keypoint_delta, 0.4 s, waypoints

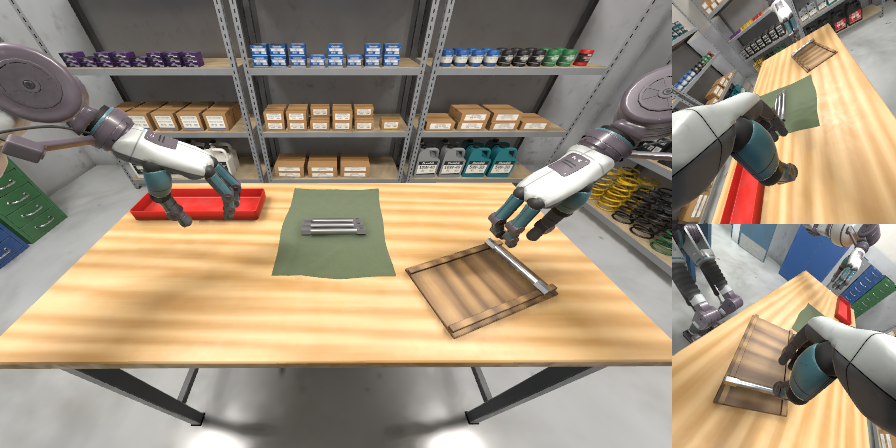R 368 329 331, 4 100 -1, -99 3 -15, 33, tips 21 31 153, 30 84 154, 6 84 155. L -252 293 354, 1 100 0, -94 1 -35, 56, tips 21 -20 153, 30 -96 155, 6 -96 155. Base. Head 0 42. Camera 432, 0 67 74, 100 0 0

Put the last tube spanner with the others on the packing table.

R523531492497500514492498492t500500500i500499500m500499500 L500500500496500499504500502t500499500i500500500m500500500 B500500500
